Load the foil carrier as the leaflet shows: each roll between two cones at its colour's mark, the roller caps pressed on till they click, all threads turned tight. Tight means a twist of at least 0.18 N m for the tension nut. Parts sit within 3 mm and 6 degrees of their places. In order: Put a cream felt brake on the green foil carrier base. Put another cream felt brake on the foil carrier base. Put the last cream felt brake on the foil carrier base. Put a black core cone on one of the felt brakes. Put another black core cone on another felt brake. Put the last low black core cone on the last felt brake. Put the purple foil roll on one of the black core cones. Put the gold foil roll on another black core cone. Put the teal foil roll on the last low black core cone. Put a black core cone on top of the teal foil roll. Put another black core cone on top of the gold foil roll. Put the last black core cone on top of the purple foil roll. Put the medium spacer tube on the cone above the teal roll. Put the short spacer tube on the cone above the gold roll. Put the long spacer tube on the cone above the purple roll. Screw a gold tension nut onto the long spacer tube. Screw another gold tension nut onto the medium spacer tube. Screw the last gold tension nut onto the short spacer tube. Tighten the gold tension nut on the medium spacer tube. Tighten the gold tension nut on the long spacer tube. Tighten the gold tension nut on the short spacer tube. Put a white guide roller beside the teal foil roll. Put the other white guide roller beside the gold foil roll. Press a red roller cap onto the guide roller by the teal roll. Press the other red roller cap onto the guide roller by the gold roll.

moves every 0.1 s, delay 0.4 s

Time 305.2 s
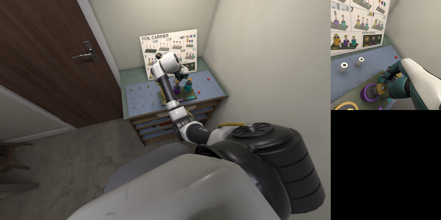C559 R520629388500600501572499570000t510555617i524554624m509559626r490543556l478542551e520615299

R496505495t503469506i501518502m497514500r500499506l501497508
R497505496498493500500t503467505i501518502m499515500r500499505
R497505497498475500500t502462507i500514501
R496505496498457500500t503460507i499506500r500500502l500500502
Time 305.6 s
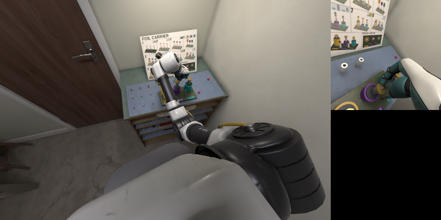C559 R520629388500600502571499570000t511554618i524552623m510559626r490543556l478542551e520615299

R495506495499448500500t503458507i499501500m499500500r500500502
R494507494499446500500t504455506r500500502
R498505496500445500500t502481501r500500502
R500499499500446501500t499509501
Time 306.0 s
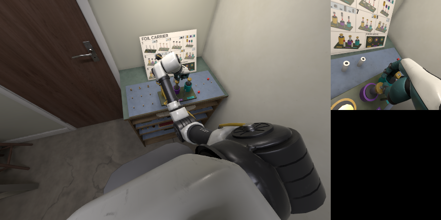C559 R520628388500600501561499579013t514545617i524572625m507574626r490540563l479539558e522616298

R501499499500446501500t497518501
R500498499500446501500
R499498498501446501500t499508499
R499497498501446501500
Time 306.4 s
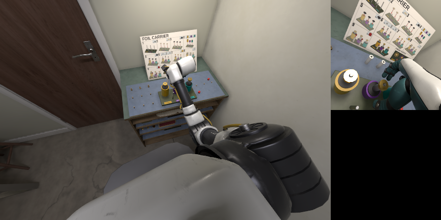C559 R519630387500600500491500600057t518501624i523573625m506574626r490540565l478539560e542619296

R499498499500446501500
R499497500500452501500
R498497499500470502500
hold
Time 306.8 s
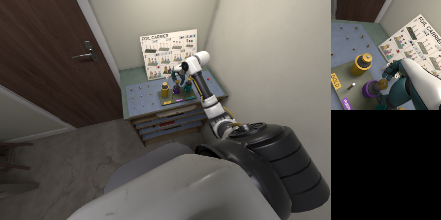C559 R519630387500600500425500567039t515519625i523573625m506574626r490540566l478539560e561611302

hold
hold
hold
Rt500504500i500495500m500494499
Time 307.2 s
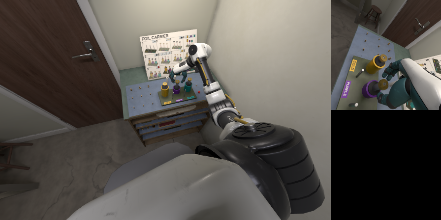C559 R519630387499600500401499510038t515520624i523573625m506574626r490540566l478539560e559603312

R500498499
Ri500495500m500495500
Rt500503500i500495500m500496500
Rt500503500i500495500m500496500
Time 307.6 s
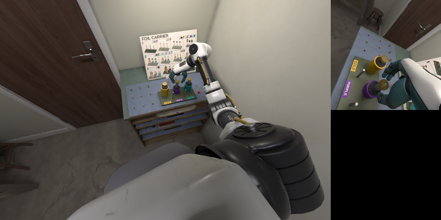C559 R519630387499600500400499509038t515520624i523573625m506574626r490540566l478539560e559603313

Rt500503500i500497500m501500500
Rt500504500i500501500
Rm500501500
Rt500504500
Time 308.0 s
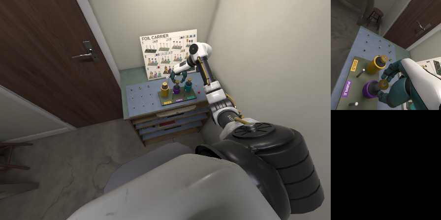C559 R519630386499600500400499509028t515524624i523567625m506568625r490540566l478539560e559603313

Rt500504501
hold
Rt500501499i500497499m500498499
Rt501513495i499491498m500492497r500500498l501500498
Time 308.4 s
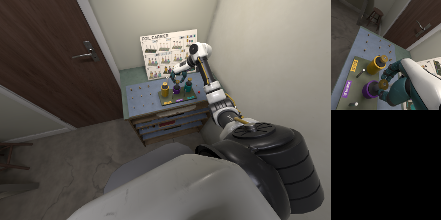C559 R519630387499600500400499509024t515528624i524567626m507568626r490540566l478539560e559603313

Rt502524490i498486496m500487495r500500497
Rt503529488i498485495m499485494l501500497
Rr500500497
R499498499i498485495r500500497l501500497
hold
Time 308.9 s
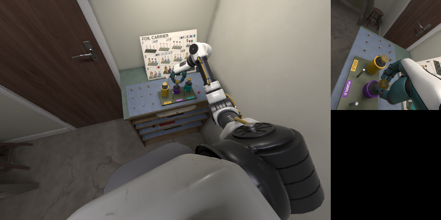C559 R519630386499600500400499509020t516531624i524565625m506567625r490540565l479539559e559603313

Rr500500497l500500498
Rl500500498
hold
Rr500501498l500501498
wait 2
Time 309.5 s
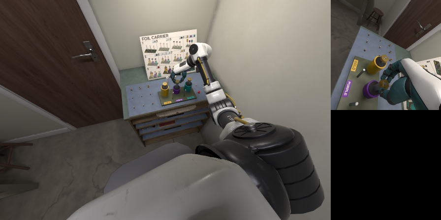C559 R519630386499600500400499509018t516532624i524564625m505566625r490540560l479539554e559603313

Rt502528488r500501499l500501499
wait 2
R499498499500504499500r499501499l500501499
R499498499500508500500
R499498499500510500500
R500498499500510500500
R499498500500510500500
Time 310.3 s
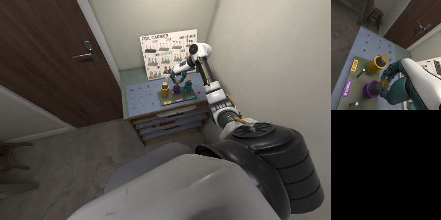C559 R519630386499600500400499509018t516532624i524564625m505566625r490542557l478541551e559603313

R499498500501510500500
R499498500501510500500
R499498500500510500500
R500498500500510500500t507528488m501487495r500501500
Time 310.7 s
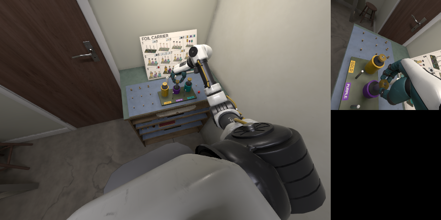C559 R519630386499600499402499521017t514533624i525564625m505566625r490542556l478542551e561604310

R500498501500509500500
R500498501500507499500
R500498501500505499500
R500498500501504500500t510528488
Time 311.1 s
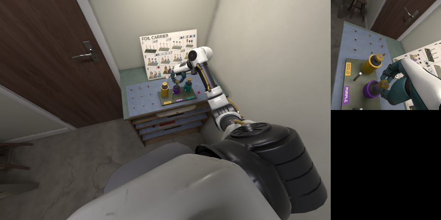C559 R519630386499600500406499535017t511533623i525563625m505566625r490542556l478542551e562606308

R500498501501504500500
R500498501500504499500
R500498501500504499500t512528487i496486495
R499499500500499500500
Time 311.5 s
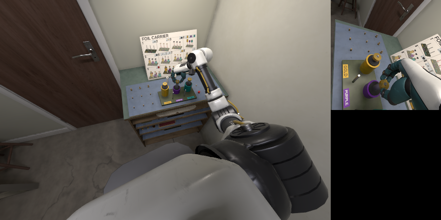C559 R519630386499600499410499543017t511533623i525563625m506566625r490543556l478542551e563607306

hold
Rt513529487m499486494
hold
hold
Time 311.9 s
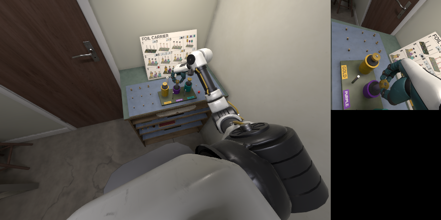C559 R519630386499600500412499547017t511533623i526563625m507566625r490543556l478542551e563608305

R499497500t509521493i497490497m500490497
R498495500t502506498i499497499m500497499
R494488498t500499500i500501500m500501500
R486479497501499500500t500497500i500504500m500503500
R474469493501496500500t500495500i500506500m500506500
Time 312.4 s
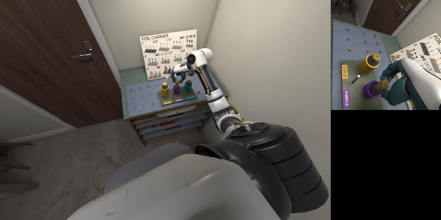C559 R519630386499600500411499545017t513532623i525563625m506566625r490543556l478542551e563607306

R466467490500493499500t501490500i500509500m500506500r500500503l500499501
R465472491500492499500t502492500i499506500r500498506l501498505
R468482492500493499500r500499504l500498504
R476497493499494499500t502498501i499502501r500498506l501499506
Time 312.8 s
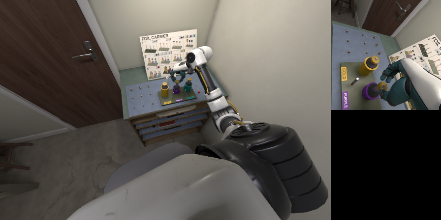C559 R516627386499600500411499545020t512530623i525564625m506567625r490543556l478542551e561607306

R483510495499495500500
R490525496500495500500l501499504
R495532497501494500500r500500502l500500502
R498528498l500500501
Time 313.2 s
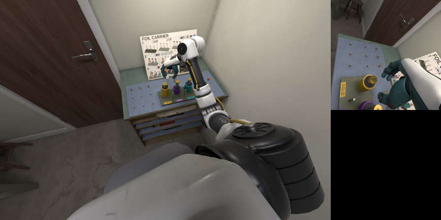C559 R504616383500600501407499536036t514521624i525572625m506573625r490542561l478540554e548607311

R499518499500498500500r500500501
R499508499
hold
hold
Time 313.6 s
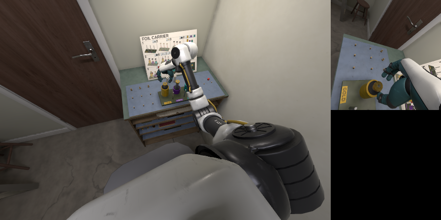C559 R499625381500600500404500528038t515520625i524574626m506573625r490540565l479539559e542610308

R500498498
Rt500506500i499493500m500496501
R500498498
R500497497i500493500m500495500
Rt500505500i500493500m500494500
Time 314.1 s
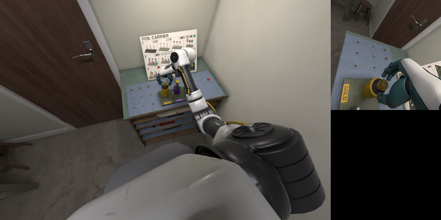C559 R498630382500600500404500527038t515520625i524574626m506573625r490540566l479539559e542611307

Rt500505500i500496500m500494500
Rt500505500i500499499m500494500
R500499499t500501500i500497499m500498499
Rt501511497i499490498m500494497r500500499l500500499
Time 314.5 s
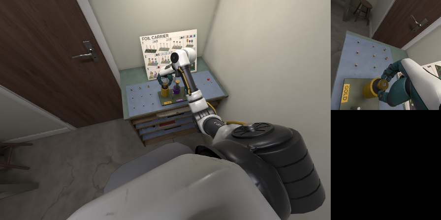C559 R499630381500600500404500527027t515526625i524567626m506569626r490540566l479539559e542612307

Rt502520493i498485496m500489495r500500497l501500497
Rt502525491i497484495m500487495
Rt503527489i497483494m499486494r500500497
Rr500500497l501500498
Rt504527489i497483494l501500498
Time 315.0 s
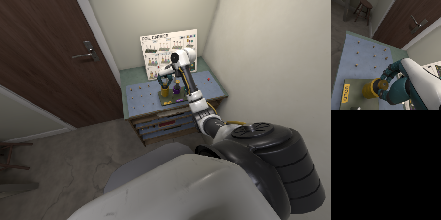C559 R499630381500600500404500527021t515529625i524565626m506565626r490540566l478539559e543612307

Rt504528488i496482493m500485493r500500497l500500498
Rl500500498
Rr500501497l500500498
hold
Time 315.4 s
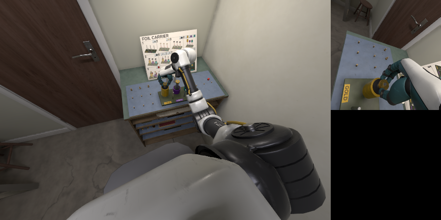C559 R499630381500600500404500527018t515531624i525563626m505564625r490540562l479539556e543612307

Ri497483494r500501498l500501498
R500498499500504499500
R500498499500508499500r500501498
R500498499501511500500
R500498499501511500500r499501499l500501499
R500498499500511500500
